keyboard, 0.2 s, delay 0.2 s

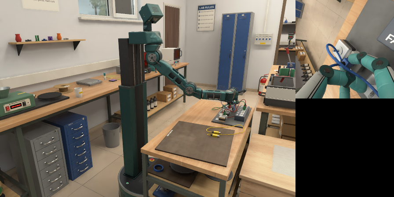R 657 527 1550, 38 67 64, -38 74 -55, 23, tips 0 28 112, 14 8 151, -13 8 150. Base. Camera 593, -1 30 95, 100 2 0

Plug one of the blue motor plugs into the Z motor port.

> d1 f5 w1 x15
